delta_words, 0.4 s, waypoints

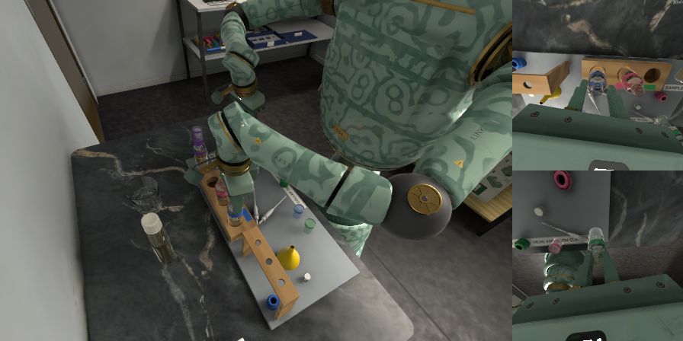R 12 488 654, 16 98 13, -63 0 77, 19. L -22 483 344, 0 100 0, -32 0 95, 36. Base. Camera 607, 4 74 67, 100 -6 0

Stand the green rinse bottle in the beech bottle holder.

R left 1 up 7 near 2 close 6 L right 1 up 7 near 1 tipaway 0 B500500500
